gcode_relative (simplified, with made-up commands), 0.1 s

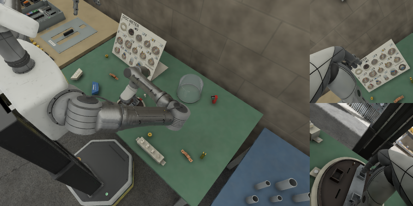R 367 -79 58, -3 0 -100, -100 6 3, 49, tips 11 6 134, 16 94 135, 7 49 68, -11 46 60. L 438 216 531, 0 0 -100, -100 0 0, 104, tips 9 10 133, 25 -112 135, 6 -113 135, -11 -113 131. Base. Camera 28 -598 1044, 40 36 -84, 68 -73 1

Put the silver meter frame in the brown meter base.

T1 G91 G1 X0.0 Y0.0 Z0.0 A0.0 B0.0 C0.0 S56.4
T1 M100 (thumb) -0.1 -1.4 0.0
